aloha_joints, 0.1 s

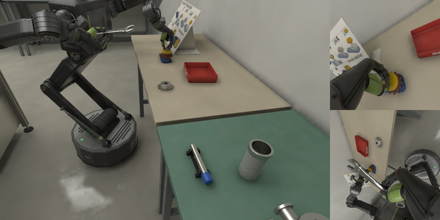R joints 84 99 -68 112 -26 76 -86, 329 -277 1103, -4 99 15, 31 15 -94, 1, tips 16 38 125, 24 54 126, 7 55 125, -10 43 55, -22 42 50. L joints 114 27 -108 112 80 -100 131, 456 133 935, -1 -2 -100, -64 -76 2, 12, tips 14 -31 124, 24 -59 125, 6 -57 125, -11 -42 56, -22 -42 51. Torso joints 327. Base. Camera 793 -920 1325, -23 75 -61, 94 33 4
[1.987, 0.469, -1.887, 1.959, 1.396, -1.737, 2.286, 0.12, 0.014, -0.031, 0.124, 0.024, -0.059, 0.125, 0.006, -0.057, 0.125, -0.011, -0.042, 0.056, -0.022, -0.042, 0.051, 1.459, 1.727, -1.187, 1.960, -0.448, 1.318, -1.506, 0.01, 0.016, 0.038, 0.125, 0.024, 0.054, 0.126, 0.007, 0.055, 0.125, -0.010, 0.043, 0.055, -0.022, 0.042, 0.050, 0.327, 0.000, 0.000, 0.000]

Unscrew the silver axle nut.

[2.040, 0.361, -1.980, 1.843, 1.570, -1.760, 2.506, 0.00, 0.015, -0.035, 0.123, 0.024, -0.057, 0.124, 0.006, -0.055, 0.124, -0.011, -0.043, 0.056, -0.022, -0.042, 0.051, 1.458, 1.727, -1.189, 1.961, -0.449, 1.316, -1.509, 0.00, 0.018, 0.050, 0.121, 0.021, 0.043, 0.122, 0.007, 0.051, 0.123, -0.010, 0.043, 0.056, -0.022, 0.042, 0.051, 0.328, 0.000, 0.000, 0.000]
